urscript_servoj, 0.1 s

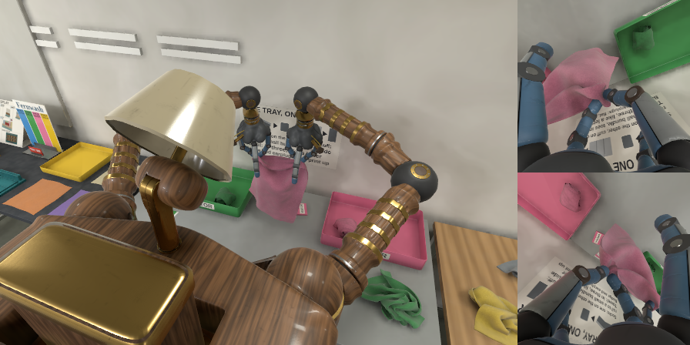R joints 33 106 -78 93 95 -95 -26, 748 -94 1236, 23 0 -97, 3 100 1, 2, tips 0 0 176, 115 0 177, -1 22 176, -115 0 177. L joints 34 107 -82 93 96 -90 -8, 761 111 1207, 23 0 -97, -36 93 -8, 6, tips 0 11 178, 115 0 177, 2 -14 179, -128 0 172. Torso joints 315. Base. Camera -243 -282 1908, 75 29 -60, 35 -94 -1
servoj([0.5727, 1.8478, -1.3527, 1.6245, 1.6574, -1.6543, -0.4549]) # right
rq_move(252) # right
set_thumb([0.000, 0.000, 0.176]) # right
set_index([0.115, 0.000, 0.177]) # right
set_middle([-0.001, 0.022, 0.176]) # right
set_ring([-0.115, 0.000, 0.177]) # right
servoj([0.6002, 1.8619, -1.4332, 1.6239, 1.6678, -1.5724, -0.1411]) # left
rq_move(247) # left
set_thumb([0.000, 0.011, 0.178]) # left
set_index([0.115, 0.000, 0.177]) # left
set_middle([0.002, -0.014, 0.179]) # left
set_ring([-0.128, 0.000, 0.172]) # left
set_torso([0.315])
set_base([0.000, 0.000, 0.0000])

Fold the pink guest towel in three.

servoj([0.5600, 1.8465, -1.3698, 1.5635, 1.6404, -1.6399, -0.4983]) # right
rq_move(255) # right
set_thumb([0.000, 0.011, 0.168]) # right
set_middle([0.000, 0.006, 0.167]) # right
servoj([0.5566, 1.8543, -1.4561, 1.5505, 1.6424, -1.5623, -0.1407]) # left
rq_move(255) # left
set_thumb([0.000, -0.002, 0.170]) # left
set_middle([0.000, 0.009, 0.164]) # left
set_ring([-0.129, 0.000, 0.171]) # left
set_torso([0.314])
set_base([0.000, 0.000, -0.0003])
